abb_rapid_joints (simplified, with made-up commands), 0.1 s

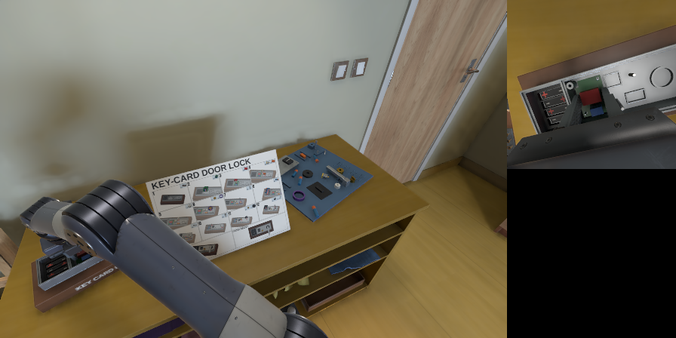R joints -31 64 48 -7 57 29, 640 318 70, 22 2 -98, 8 -100 0, 40. Torso joints 478. Base. Camera 13 108 734, 64 -43 -64, -55 -83 0
MoveAbsJ [-30.6,63.8,47.7,-6.6,57.0,29.0], v10, fine, tool0;
g_MoveTo 40.0;
Set_torso [478.0];
Set_base [0.0,0.0,0.0];

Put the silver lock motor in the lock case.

MoveAbsJ [-30.6,64.0,47.4,-6.6,57.2,29.0], v20, fine, tool0;
Set_base [0.0,-0.1,0.0];
